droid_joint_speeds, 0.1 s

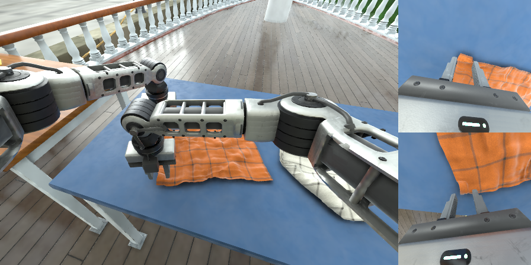R joints 77 -8 -94 76 -102 85 79, 375 126 848, 0 0 -100, 12 -99 0, 36. L joints 84 18 -99 53 89 -75 -138, 593 152 847, 7 1 -100, 12 -99 0, 36. Torso joints 398. Base. Head 2 45. Camera 121 3 1273, 71 3 -71, 4 -100 0

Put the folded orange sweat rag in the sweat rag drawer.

[-0.13, -0.04, -0.11, -0.16, -0.09, -0.14, -0.09, 0.67, -0.16, 0.03, -0.02, 0.06, -0.10, 0.15, 0.07, 0.67, -0.001, 0.000, 0.000, 0.00, 0.00, 0.00]
